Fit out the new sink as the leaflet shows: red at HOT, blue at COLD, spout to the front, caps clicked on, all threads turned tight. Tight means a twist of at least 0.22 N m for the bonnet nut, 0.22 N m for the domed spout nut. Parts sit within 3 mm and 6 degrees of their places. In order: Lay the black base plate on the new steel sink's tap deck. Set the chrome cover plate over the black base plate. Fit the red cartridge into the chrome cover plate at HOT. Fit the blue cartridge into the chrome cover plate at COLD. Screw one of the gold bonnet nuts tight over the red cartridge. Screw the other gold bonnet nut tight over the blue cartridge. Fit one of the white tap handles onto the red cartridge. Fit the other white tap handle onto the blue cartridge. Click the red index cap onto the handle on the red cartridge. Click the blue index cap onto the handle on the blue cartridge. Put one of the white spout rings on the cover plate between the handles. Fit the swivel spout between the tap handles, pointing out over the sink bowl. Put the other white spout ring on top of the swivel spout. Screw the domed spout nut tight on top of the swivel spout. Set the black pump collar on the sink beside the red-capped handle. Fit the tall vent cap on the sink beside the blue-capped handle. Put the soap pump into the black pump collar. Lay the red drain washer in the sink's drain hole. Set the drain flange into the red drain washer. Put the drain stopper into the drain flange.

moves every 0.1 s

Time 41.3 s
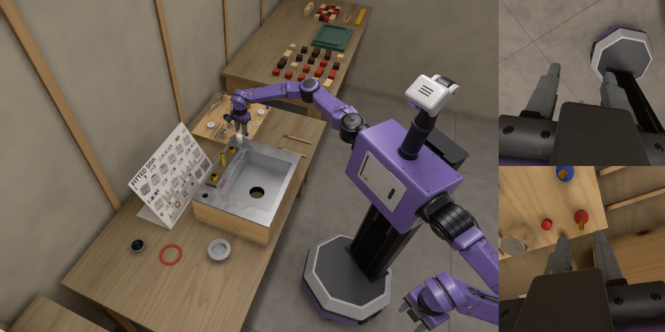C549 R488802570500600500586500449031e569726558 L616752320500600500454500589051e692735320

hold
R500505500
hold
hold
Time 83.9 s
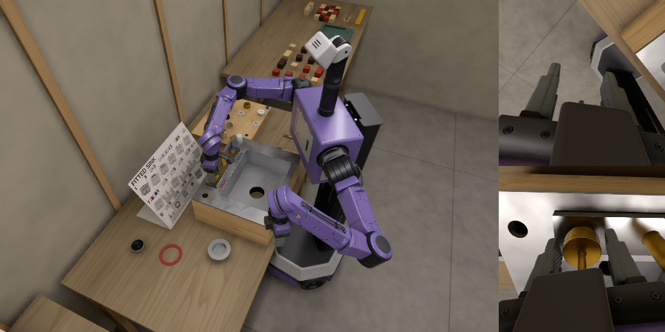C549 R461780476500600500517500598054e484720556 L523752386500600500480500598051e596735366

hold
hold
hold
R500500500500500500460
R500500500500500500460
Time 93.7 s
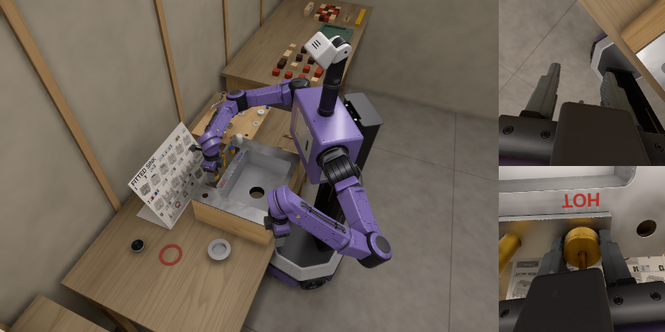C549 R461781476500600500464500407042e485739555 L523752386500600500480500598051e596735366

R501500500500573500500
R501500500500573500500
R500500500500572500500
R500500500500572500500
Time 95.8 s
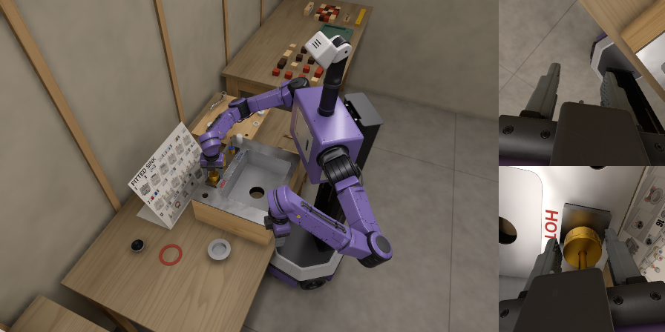C549 R461781476500600500400500493055e488747553 L523752386500600500480500598051e596735366

R500500500500428500500
R500500500500428500500
R500500501500428500500e496485505
R500500500500428499500
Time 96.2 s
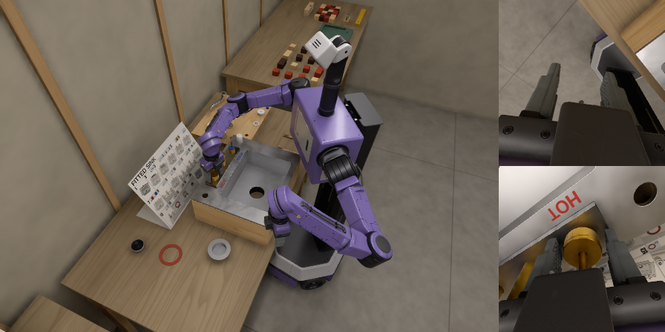C549 R461781476500600500435500424055e486741555 L523752386500600500480500598051e596735366

R500499500500428499500
R500499500500428500500
R500499500500428500500
R500500501500428500500
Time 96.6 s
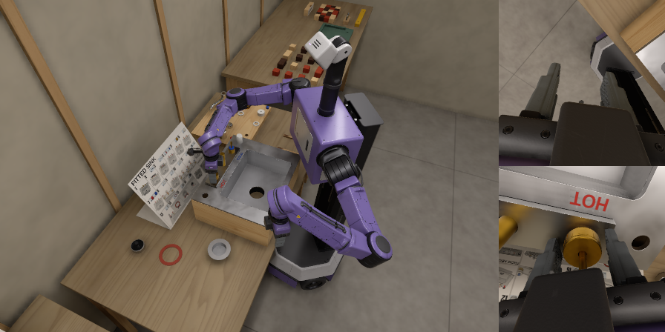C549 R461781476500600501510501400055e485736556 L523752386500600500480500598051e596735366

R500500500500428500500e499486504
R500500500500428500500
R501500500500428499500
R500499500500428499500
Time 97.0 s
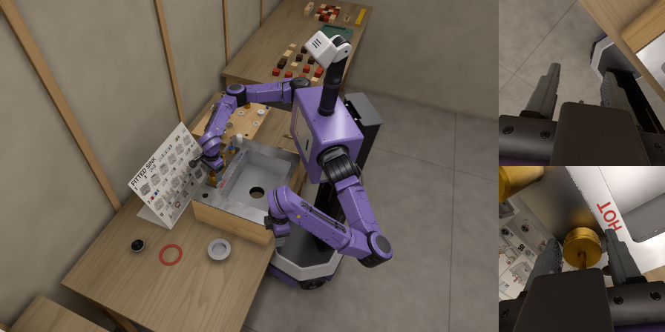C549 R461781476499600500578501437055e484731556 L523752386500600500480500598051e596735366

R500500500500428499500
R500499500500428500500e499487501
R500500501500428500500
R500500501500428500500
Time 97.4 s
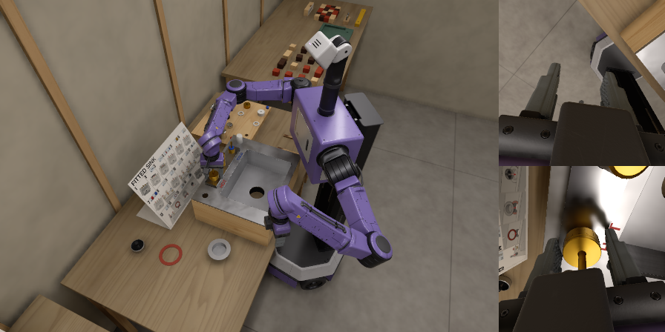C549 R461781476500600501599500512055e484726556 L523752386500600500480500598051e596735366

R499499500500428500500
R500500500500428499500
R500499500500432499500
R500500500500440499500e501493501
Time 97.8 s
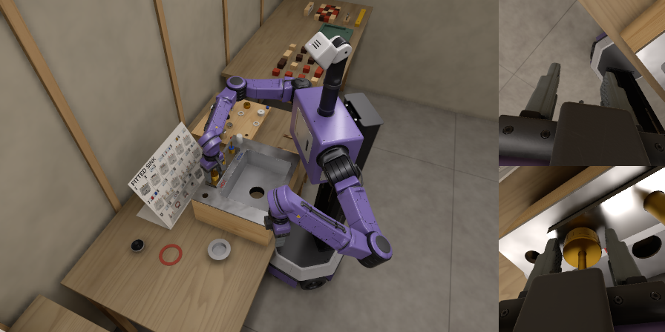C549 R461781476500600500561500579055e484722556 L523752386500600500480500598051e596735366

R500500500500453500500
R500500500500465500500
R500499500500477500500
hold
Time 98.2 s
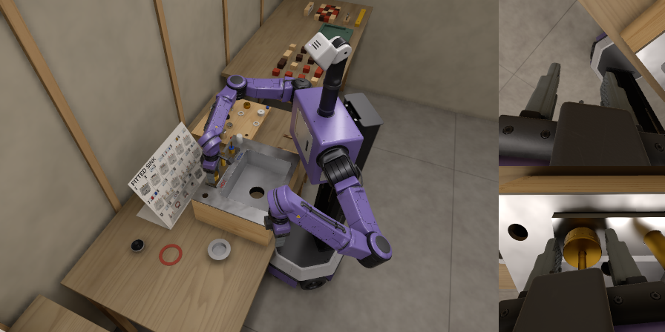C549 R461781476500600500520500598055e484720556 L523752386500600500480500598051e595735366

hold
hold
hold
R500500501500500500460
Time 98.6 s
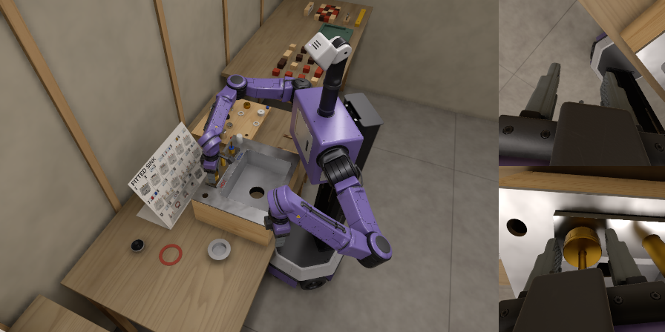C549 R461781476500600500515500599055e484720556 L523752386500600500480500598051e595735366

R500500501500500500460
R500500501500500500460
R500500501500500500490
R500500501500504500490
R500500500500522500490
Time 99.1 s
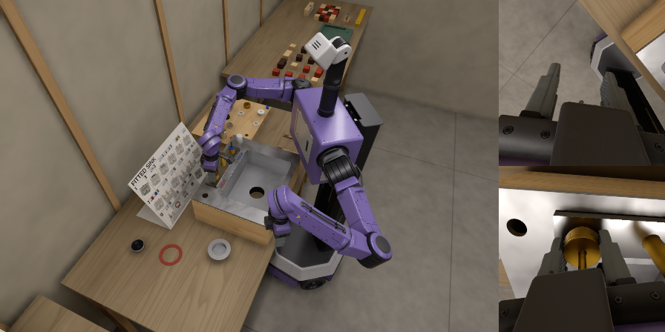C549 R461781476500600500516500599041e484720556 L523752386500600500480500598051e595735366

R500500500500544500500
R500500500500561500500
R500500501500568500500e499514502
R500500501500571500500
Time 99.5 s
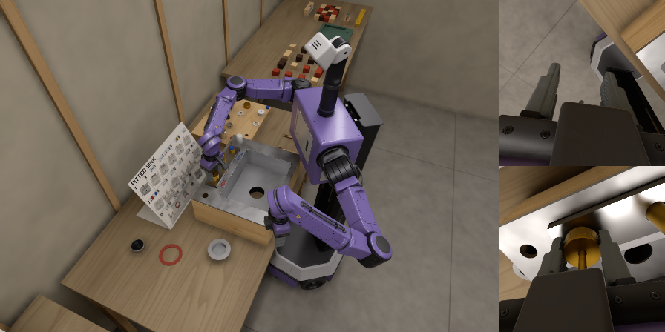C549 R461781476500600500565500576041e484722556 L523752386500600500480500598051e595735366

R500500501500572500500
R500500501500572500500
R500500501500572500500
R500500501500572500500
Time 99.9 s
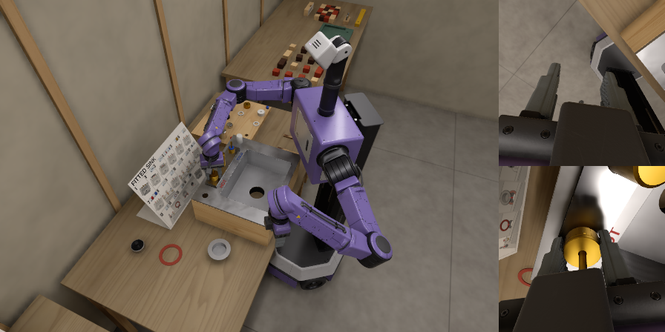C549 R461781476500600500600500507041e484727557 L523752386500600500480500598051e596735366

R500500501500572500500
R500500501500572501500e501518499
R500500500500572501500
R500500500500572501500
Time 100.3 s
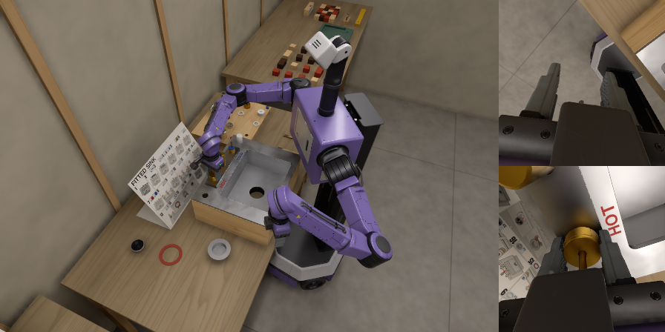C549 R461781476500600500581500441041e484732556 L523752386500600500480500598051e596735366

R500500500500572501500
R500500500500571501500
R500500501500571500500
R500500501500572500500
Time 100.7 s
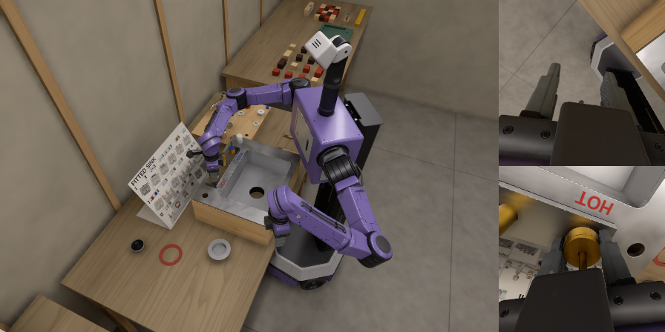C549 R461781476500600500515500401041e485736556 L523752386500600500480500598051e596735366

R500500501500571500500
R500500501500565500500
R500500501500557500500e503515496
R500500501500551500500
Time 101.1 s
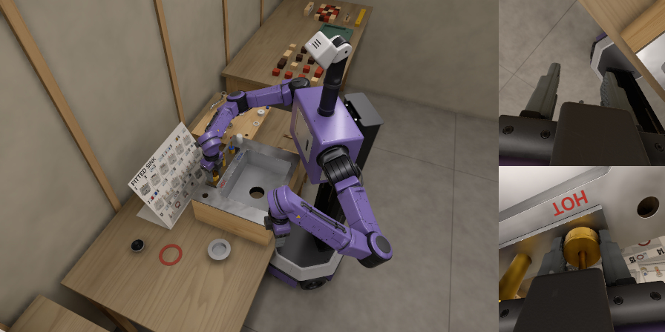C549 R461781476500600500437500423041e486741555 L523752386500600500480500598051e596735366

R500500500500548500500
R500500500500547500500
R500500500500547500500
R500500500500547500500
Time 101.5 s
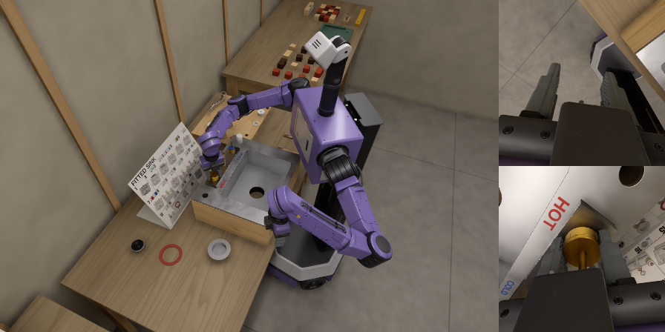C549 R461781476500600500406500465041e487745553 L523752386500600500480500598051e596735366

R500500501500547500500
R500500500500548500500
R500500500500548501500
R500500500500549500500
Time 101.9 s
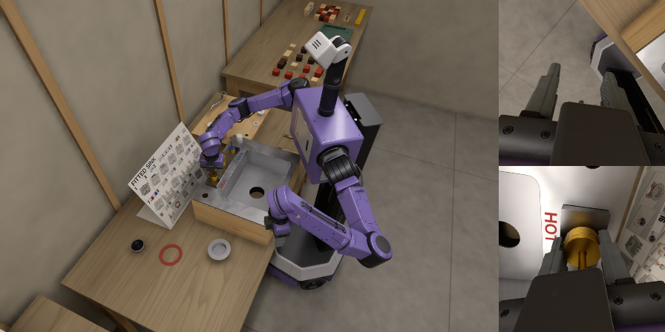C549 R461781476500600500401500515041e488748552 L523752386500600500480500598051e596735366

R500500500500547500500
R500500500500535500500
R500500500500520500500
hold
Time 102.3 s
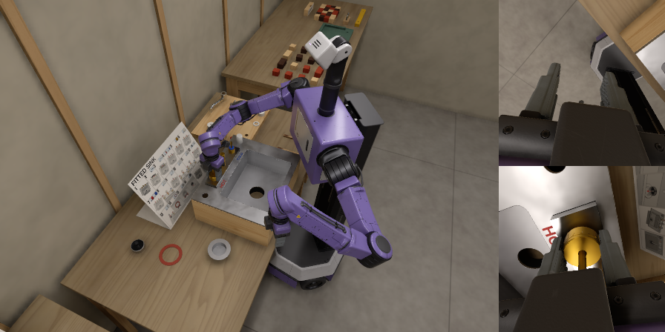C549 R461781476500600500416500554041e489751551 L523752386500600500480500598051e596735366

hold
hold
hold
R500500501500509500500
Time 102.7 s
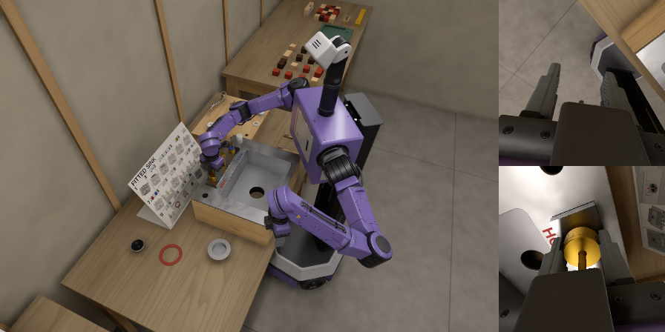C549 R461781476500600500417500556041e489751551 L523752386500600500480500598051e596735366

R500500501500516500500
R500500500500516500500
R500500500500511500500
hold
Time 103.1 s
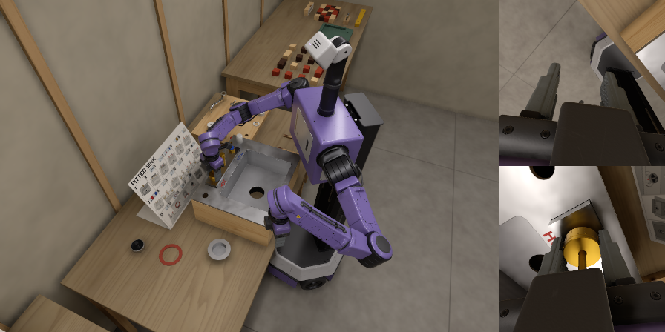C549 R461781476500600500425500566041e489752551 L523752386500600500480500598051e596735366

hold
hold
hold
R500500500500502500515
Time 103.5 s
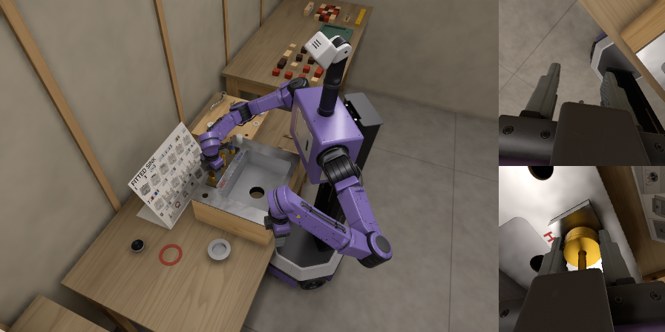C549 R461781476500600500425500567043e489752551 L523752386500600500480500598051e596735366

hold
hold
hold
R500492501
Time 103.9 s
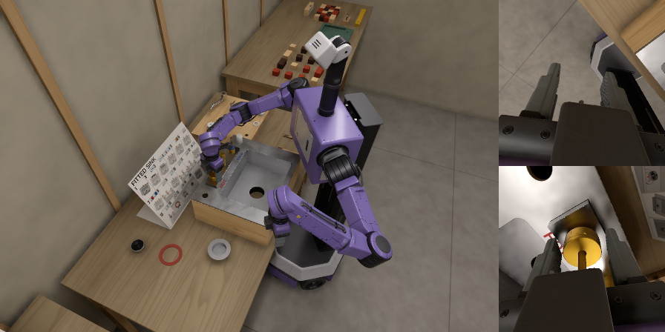C549 R461781476500600500426500568056e489752551 L523752386500600500480500598051e596735366

R500476502
R500458506500497500500
R501443511500494500500
R501438521500489500500
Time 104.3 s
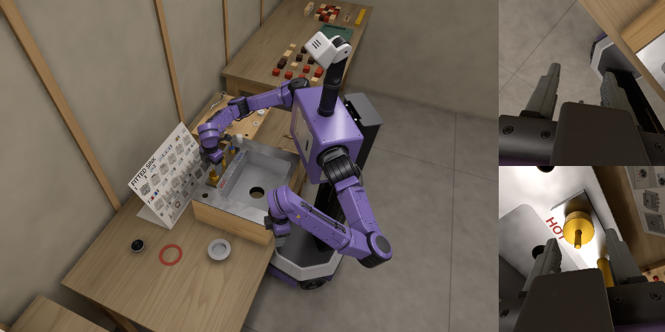C549 R461768478500600500424500565056e487745552 L523752386500600500480500598051e596735366

R501440532500483500500e490447532
R501450545500476500500e495451547
R501463556500470500500e501460558
R501478564500466499500
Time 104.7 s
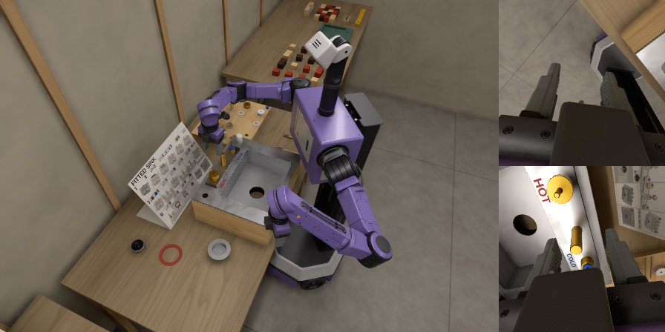C549 R461753492499600500410499543056e485730564 L523752386500600500480500598051e596735366

R501492568501464499500
R501503570501463499500
R502511570501463499500
R502518570501462499500
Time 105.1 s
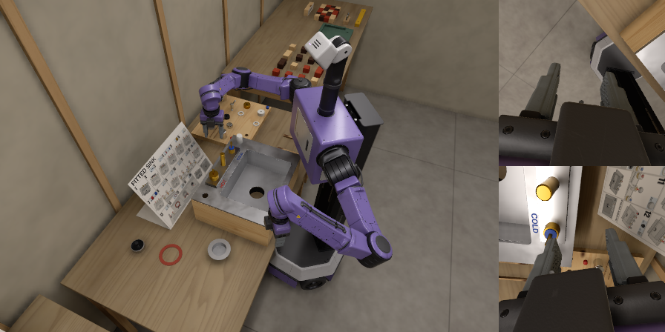C549 R461753514499600500400499504056e489727585 L523752386500600500480500598051e596735366

R503522570501462499500
R503524570501462500500
R504525569500463500500
R506525568500463500500
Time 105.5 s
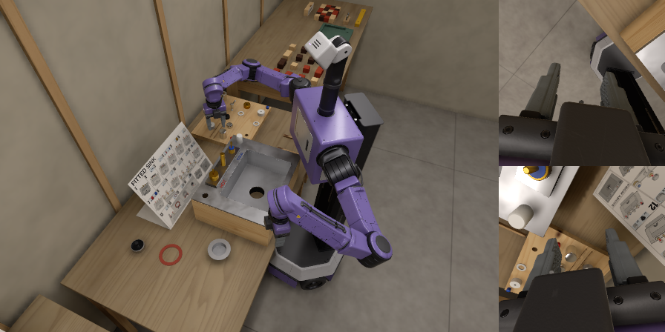C549 R461761536499600500407499463056e501728604 L523752386500600500480500598051e596735366

R508525568501463500500
R509524568501463500500
R511524567501463500500
R513524566501463499500
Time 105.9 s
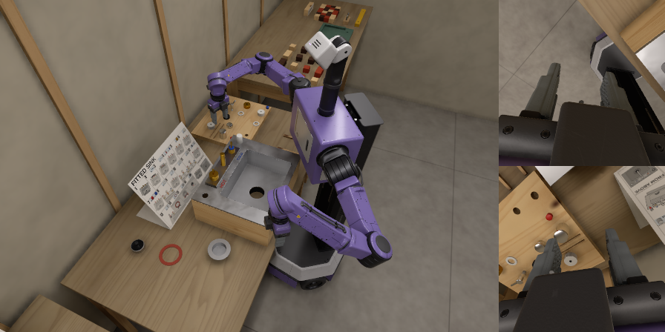C549 R463767555499600500426499433056e517728618 L523752386500600500480500598051e596735366

R514524566500463499500
R516525566500463499500
R517524566500463500500
R519524565501462500500
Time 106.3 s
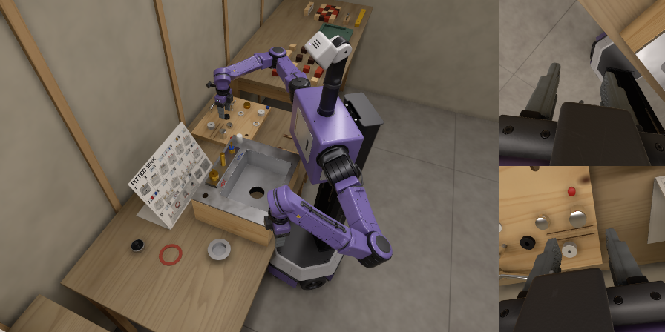C549 R468776579500600500464500407056e534726627 L523752386500600500480500598051e596735366

R521524565501463500500e553487510
R522524564501463500500
R524524564500463500500
R525524564500462500500
